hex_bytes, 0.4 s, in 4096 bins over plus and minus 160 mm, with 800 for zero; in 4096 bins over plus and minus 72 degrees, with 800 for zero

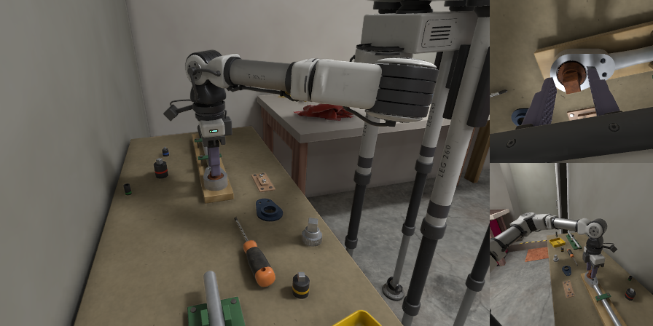R -84 321 651, 0 100 0, -21 0 98, 40. Camera 392, -2 44 90, 100 4 0

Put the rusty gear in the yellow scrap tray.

7FF801806800800800E0F
